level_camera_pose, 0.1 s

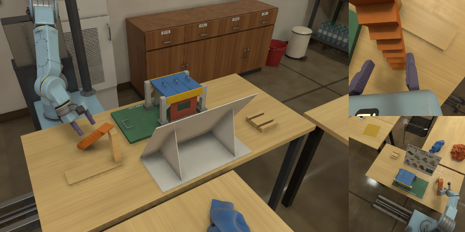R -336 688 808, 46 86 -22, -37 -4 -93, 66. Base. Camera 809, 1 60 80, 100 -2 0
R416672452546586478463496407066 B500500500

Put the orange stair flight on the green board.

R416673453547584474453499412066
